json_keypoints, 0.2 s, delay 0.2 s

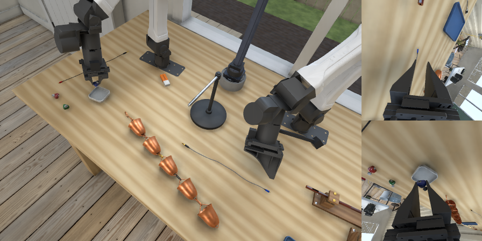R 331 -409 57, 27 11 -95, -77 62 -15, 21. L 331 256 63, 59 20 -78, 79 6 61, 26. Camera 700 129 672, -52 -25 -82, -51 86 5
{"right": {"points": [298.0, -422.8, 172.0, 346.9, -422.0, 60.5, 315.1, -396.6, 54.3]}, "left": {"points": [260.4, 231.8, 156.3, 349.5, 257.7, 76.8, 313.1, 254.9, 48.5]}}

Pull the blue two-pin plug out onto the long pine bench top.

{"right": {"points": [298.0, -423.0, 172.0, 345.2, -420.6, 60.2, 316.9, -398.1, 54.7]}, "left": {"points": [301.9, 239.7, 158.9, 366.0, 262.2, 57.8, 327.9, 259.9, 41.6]}}
